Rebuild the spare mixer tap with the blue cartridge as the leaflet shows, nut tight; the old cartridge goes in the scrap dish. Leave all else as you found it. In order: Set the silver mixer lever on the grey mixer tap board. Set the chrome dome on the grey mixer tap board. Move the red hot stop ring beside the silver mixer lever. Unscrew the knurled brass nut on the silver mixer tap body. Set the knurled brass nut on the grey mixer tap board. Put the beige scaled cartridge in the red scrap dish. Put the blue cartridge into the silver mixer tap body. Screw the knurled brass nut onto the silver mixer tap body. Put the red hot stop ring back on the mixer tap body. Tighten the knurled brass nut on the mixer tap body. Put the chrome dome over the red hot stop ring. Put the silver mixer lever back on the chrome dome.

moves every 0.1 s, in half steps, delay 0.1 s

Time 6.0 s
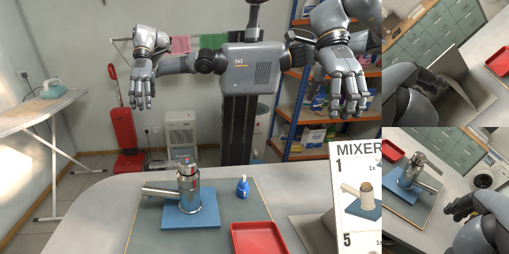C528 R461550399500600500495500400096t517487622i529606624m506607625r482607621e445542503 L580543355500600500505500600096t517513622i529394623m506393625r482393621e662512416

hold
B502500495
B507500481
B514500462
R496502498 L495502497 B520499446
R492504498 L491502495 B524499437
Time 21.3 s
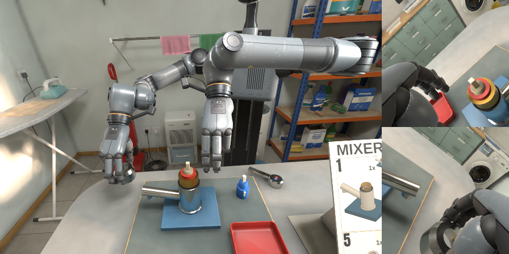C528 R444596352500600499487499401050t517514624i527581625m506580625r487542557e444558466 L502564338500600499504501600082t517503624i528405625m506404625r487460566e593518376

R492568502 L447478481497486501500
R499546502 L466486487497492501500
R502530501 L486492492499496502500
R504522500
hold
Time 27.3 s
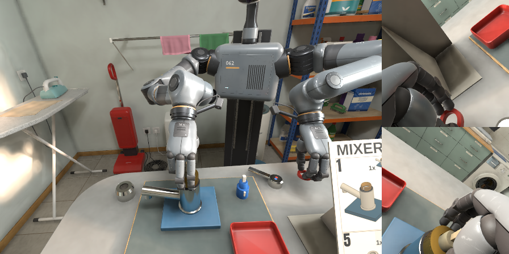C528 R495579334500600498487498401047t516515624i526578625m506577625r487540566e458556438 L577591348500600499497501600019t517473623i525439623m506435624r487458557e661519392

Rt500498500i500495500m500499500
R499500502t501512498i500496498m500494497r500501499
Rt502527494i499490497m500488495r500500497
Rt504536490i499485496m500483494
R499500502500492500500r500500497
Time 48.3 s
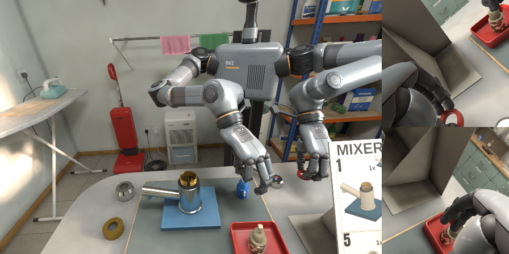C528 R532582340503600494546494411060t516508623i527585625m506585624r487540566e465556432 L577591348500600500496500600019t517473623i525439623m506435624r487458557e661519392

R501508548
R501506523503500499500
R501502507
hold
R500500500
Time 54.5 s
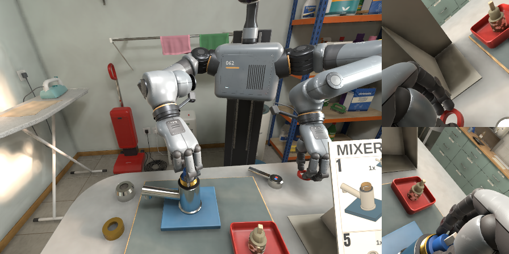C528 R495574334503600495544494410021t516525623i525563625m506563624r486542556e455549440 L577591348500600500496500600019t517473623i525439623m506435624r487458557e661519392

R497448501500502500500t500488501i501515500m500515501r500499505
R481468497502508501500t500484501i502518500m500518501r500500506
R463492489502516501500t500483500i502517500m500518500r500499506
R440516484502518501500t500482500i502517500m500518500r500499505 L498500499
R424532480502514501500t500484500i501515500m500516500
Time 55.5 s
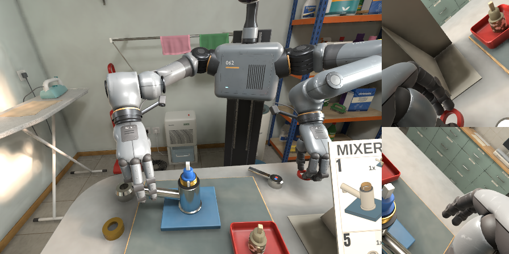C528 R463579326502600498522497402087t516495624i528599625m506599625r487540567e455547439 L577591348500600500496500600019t517473623i525439623m506435624r487458557e661519392

R421552478499516502500
R428556482501516503500
R442556485501516503500
R464548490499516502500
R485534494499512502500
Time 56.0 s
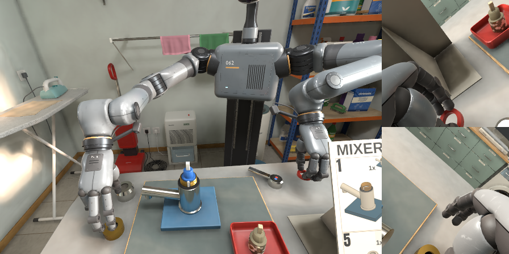C528 R446594322501600498507498400087t516495624i528599625m506599625r487540567e459550435 L577591348500600500496500600019t517473623i525439623m506435624r487458557e661519392

R496518500
R500504500500502500500
hold
hold
hold
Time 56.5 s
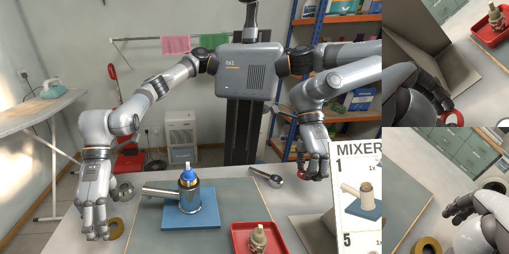C528 R445596322500600498504498400087t516495624i528599625m506599625r487540567e460551434 L577591348500600500496500600019t517473623i525439623m506435624r487458557e661519392

hold
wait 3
R500526500t500504500i500495500m500495500
R498550499t500510500i499489500m500490500
R497554501t500510500i499489500m500489500
R497544501t500509500i499489500m500489500
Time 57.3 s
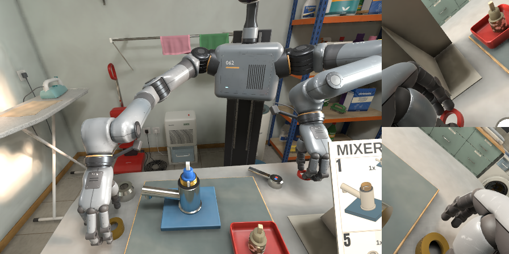C528 R445606322501600498504498400067t516505624i527587625m506588625r487540567e462554434 L577591348500600500496500600019t517473623i525439623m506435624r487458557e661519392

R500528500t500509500i499489500m500488500
R502512501t500509500i499489500m500488500
R502504501t500509500i499489500m500487500
Rt500508500i499489500m500489500
Rt500497499i500497499m500499499
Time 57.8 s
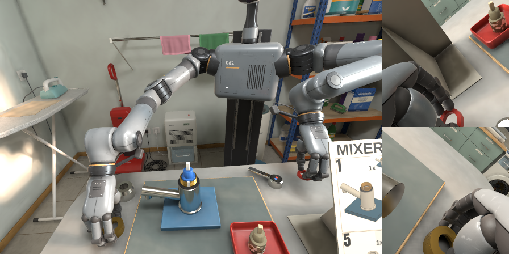C528 R445609322500600498504498400044t516513624i526574625m506573626r487540567e463555433 L577591348500600500496500600019t517473623i525439623m506435624r487458557e661519392

Rt501505499i500498499m500498498r500500499
Rt501514498i500496499m500495498r500500497
R500498500t502520497i499493499m500492498
R500488500i499492499r500500497
R500472500t501519497i499488498m500489497r500500497
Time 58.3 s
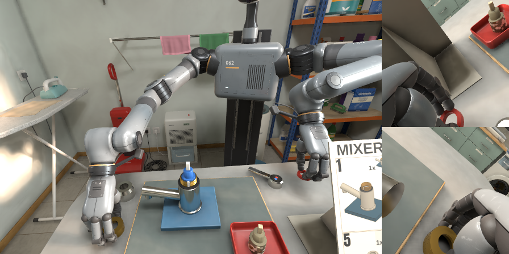C528 R445607322501600498504498400042t517515623i526573625m506573625r487540563e463555433 L577591348500600500496500600019t517473623i525439623m506435624r487458557e661519392

R504450502499492502500r500500497
R509432505500484500500t501519497r500500497e482470504
R523420508500478500500i499489498r500500497e480466503
R542414511502474501500e485470508
R558418515500474500500r500501498e484478509
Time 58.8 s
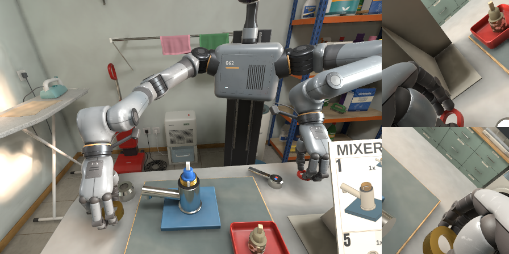C528 R450590323500600498519498402042t517514623i526573625m506573625r487540559e458548435 L577591348500600500496500600019t517473623i525439623m506435624r487458557e661519392

R569426519501476498500e484478509
R575432522501478498500e487484507
R579436522500476500500r500501499e493486501
R582442521502476501500e498486499
R582440521501476498500e501484494
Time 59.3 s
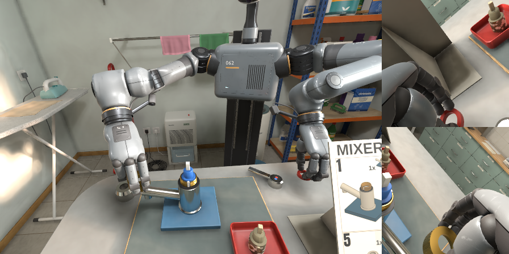C528 R473570329500600498543498410042t517514623i526573625m506573625r487542557e455544437 L577591348500600500496500600019t517473623i525439623m506435624r487458557e661519392

R584442522501478498500e503482490
R582446521500478500500
R575462522500478500500
R563478518501476498500
R542500511501476498500
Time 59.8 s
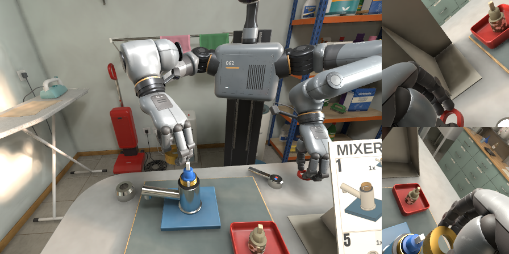C528 R493559334501600498562498422042t517514623i526573625m506573625r487542557e457541435 L577591348500600500496500600019t517473623i525439623m506435624r487458557e661519392

R522514505501482498500
R506512501501490498500
R500504500
hold
hold
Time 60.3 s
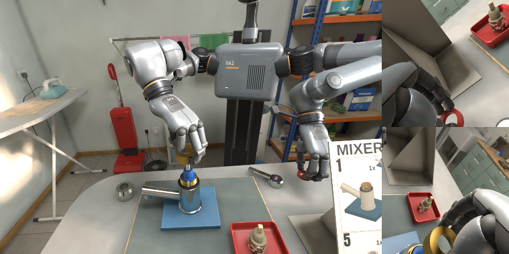C528 R495561334502600499567498426042t517514623i526573625m506573625r487542557e458542434 L577591348500600500496500600019t517473623i525439623m506435624r487458557e661519392

R500512500502500501500
R501526498
R502532496
R501532498501500498500
R502536501
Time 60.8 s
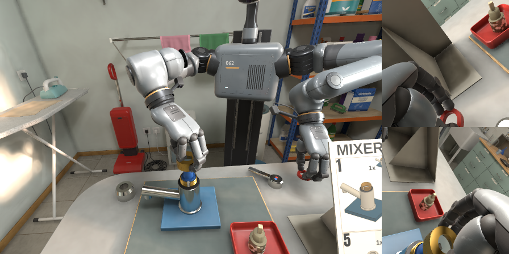C528 R495568334502600500567499426042t517514623i526573625m506573625r487542557e458544434 L577591348500600500496500600019t517473623i525439623m506435624r487458557e661519392

R502536501
R500528500
R500522500
R500518500
R501516503
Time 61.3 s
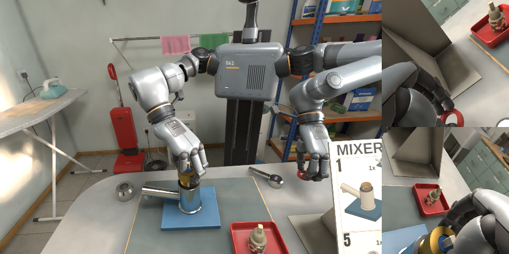C528 R495576334502600500567498426042t517514623i526572625m506573625r487542557e458548435 L577591348500600500496500600019t517473623i525439623m506435624r487458557e661519392

R499516502
R500516500500506500500
R500510500500536500500
R498506499500570500500
R500506500500584500500
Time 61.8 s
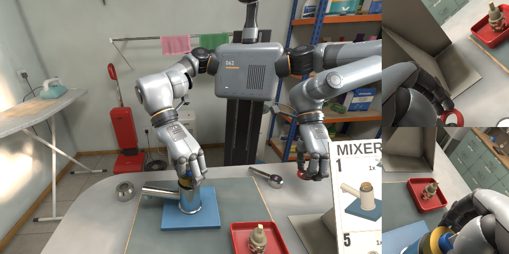C528 R495578334502600499538498407042t516514623i526572625m506572624r487542557e456551438 L577591348500600500496500600019t517473623i525439623m506435624r487458557e661519392

R500504500502586501500
R500504500502586501500
R502504501500588500500
R502504501500588500500e528506472
R504504502500586500500
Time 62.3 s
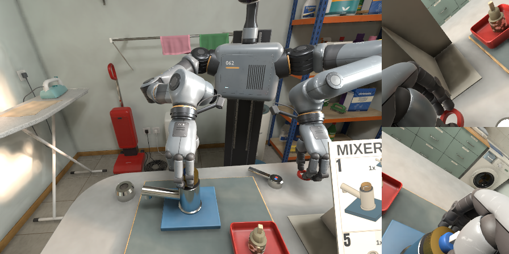C528 R495578334501600498466499406042t515514623i526572625m506573624r487542557e460553435 L577591348500600500496500600019t517473623i525439623m506435624r487458557e661519392

R504504502500586500500
R506504501502580501500
R506504501502552501500
Rt504520497r500501499 L503500499
hold
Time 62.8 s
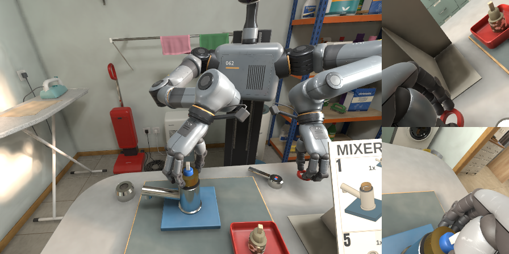C528 R494578334500600498421499438042t514514623i526572625m506573625r486542557e470554427 L577591348500600500496500600019t517473623i525439623m506435624r487458557e661519392

hold
R494502503t504515498i499492498m500492498 L502500501
R477500506502498501500t501505500i500497500m500497500
R449498511t498500500i500501500m500501500e467494523
R428496512500500500500t497500500i500502500m500503500
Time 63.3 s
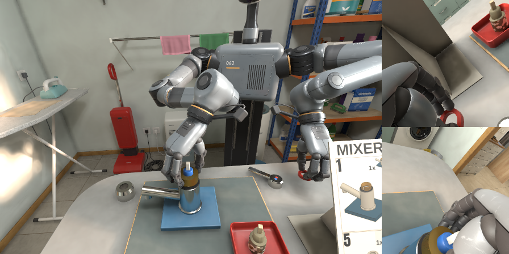C528 R489578335499600498423499437049t515507623i526572625m506572625r486543556e467554429 L579591348500600500496500600019t517473623i525439623m506435624r487458557e662519392

R465496488500492500500t498504499i500503500m500505500 L492498502
R520498458500482500500t501504500i500503500m500504500 L491500500
R544500439500478500500t503500500i501507500m500507500r500499502
R541498431498478499500t510497501i501513500m500511500r500498506 L507504495
R520502429498478499500t516494502i502517500m500515500r500497506 L510504494
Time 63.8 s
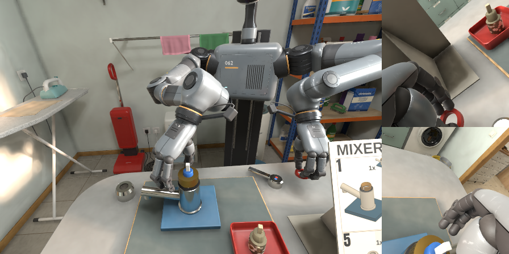C528 R492576326501600499435500424071t508496622i527584625m506584625r487541560e470550426 L577591349500600499497501600019t517473623i525439623m506435624r487458557e661519391

R488510433497480501500t518497502m500512500r500498506
R456512456499480502500t511504502r500499505
R443506488500478500500t504506502 L490500497
R449498523498478499500t500505501e452502535 L491496504
R466498547497478501500t496502500
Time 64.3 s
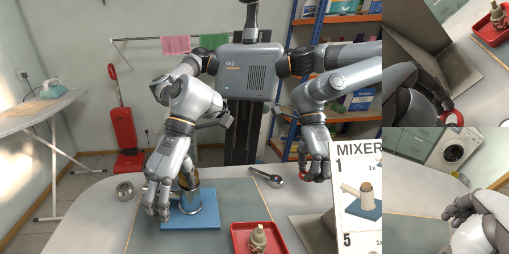C528 R485577318501600499450499413071t530505625i528593625m506593625r487540566e468548426 L578592348500600500496500600019t517473623i525439623m506435624r487458557e661519392

R495502556499476502500t493493499 L498498504
R526506553500476500500t493485498r500500501
R556506535501476498500t493480497 L505498503
R574500510500476500500t497483497
R576498484500476500500t500490498 L510502498
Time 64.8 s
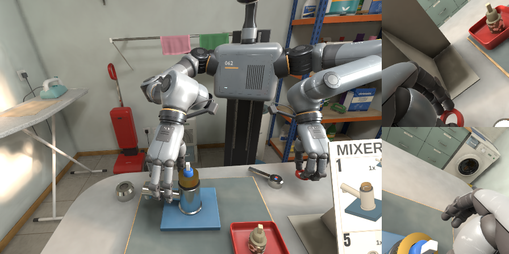C528 R493578328501600498472498404085t514492622i528593625m506593625r487540567e461552434 L577591349500600500497500600019t517473623i525439623m506435624r487458557e661519392

R561500462500476500500t502496499 L506502497
R532502449500476500500t503501500
R503500447500478500500t502504501 L496500500
R477498458500480500500t500507501 L496500500
R458500473500478500500t497508501 L496500500
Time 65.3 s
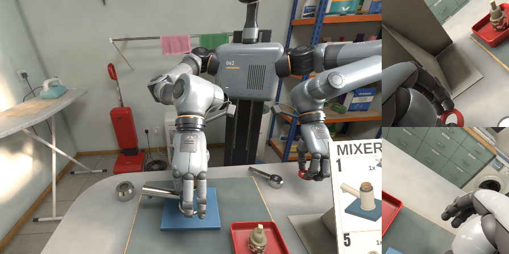C528 R499578317501600499491499400085t523491622i528593625m506593625r487540567e469548425 L578591348500600500496500600019t517473623i525439623m506435624r487458557e662519392

R447502497500478500500t493507501
R442504524500476500500t492502501e461500531 L493498501
R461506547500476500500t490495500e450504543 L492498502
R488508561500476500500t492487499
R525504559500476500500t496484498
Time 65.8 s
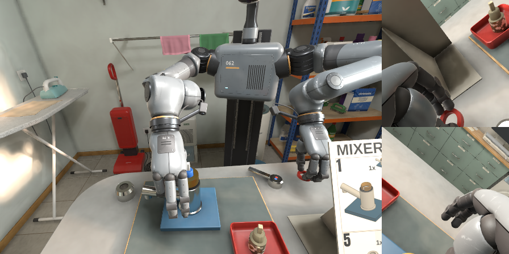C528 R489578325501600499514499401076t512501624i528593625m506593625r487540567e461548432 L576591348500600500496500600019t517473623i525439623m506435624r487458557e661519391

R553500542500476500500t500488498 L508498502
R567500515500476500500t502493498 L510500498
R566502492500476500500t503497499 L505502498
R552502471501478498500t505503501
R533500454500478500500t503506502
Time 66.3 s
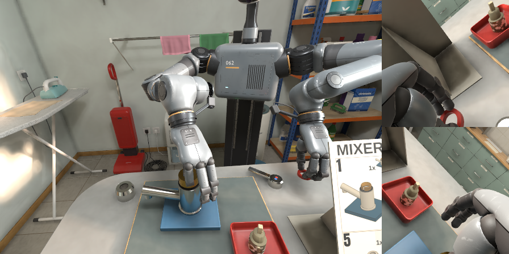C528 R505578326502600499534499406089t517488621i528593625m506593625r487540567e463549431 L577591349500600500496500600019t517473623i525439623m506435624r487458557e661519392

R505500448500478500500t500509502
R477500454500478500500t497509501
R452502475499478502500t493508501 L495500497
R442504498498476499500t492503500 L491500500
R447504526498476499500t493498499
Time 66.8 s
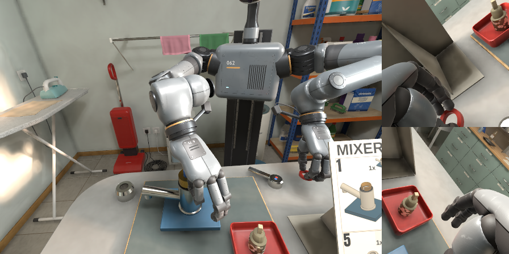C528 R500577318502600499555498417067t516509624i528593625m506593625r487540567e470545424 L578591348500600500496500600019t517473623i525439623m506435624r487458557e661519392

R457506552500478500500t495491499 L496498503
R477506574502478501500t500486499
R496502580500472500500t504487499
R504500552500444500500t506492499
R501500514502418501500t504500500 L504500500
